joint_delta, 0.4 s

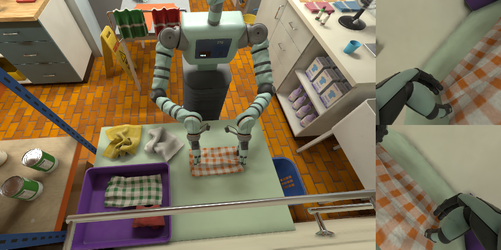R joints 50 24 -31 85 38 -86 67, 633 -128 877, 16 0 -99, 99 0 16, 30, tips 13 18 105, 18 61 105, 3 61 105. L joints 57 22 -37 77 39 -84 72, 648 89 875, 14 0 -99, -99 0 -14, 31, tips 12 -18 104, 18 -61 105, 4 -61 105. Torso joints 241. Base. Camera 920 -202 1716, -50 5 -86, 7 100 1

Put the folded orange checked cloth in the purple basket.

R479505492540450520518513t500491500i500508500m500508500 L479506492546450507526513t501508500i500492500m500492500 B500500500
